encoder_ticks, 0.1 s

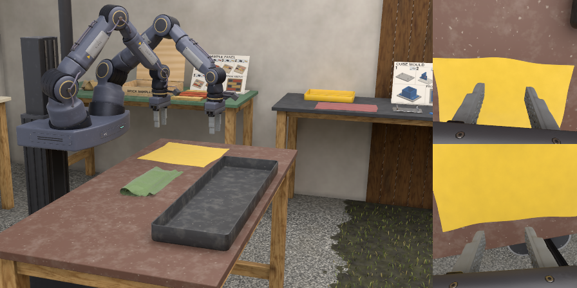R joints -62 60 -9 94 -5 43 66, 310 167 122, 0 0 -100, -10 -99 0, 50. L joints -15 54 -12 76 -12 53 10, 569 135 122, 0 0 -100, -10 -100 0, 51. Torso joints 573. Base. Camera 1222 -1916 618, -29 92 -25, 95 30 1
1347,2726,1945,3120,1991,2539,2798,50,1875,2668,1907,2917,1910,2650,2160,51,573,0,0,2048

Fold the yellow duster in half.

1358,2771,1946,3118,1989,2495,2793,50,1892,2704,1906,2918,1910,2610,2161,51,573,0,0,2048
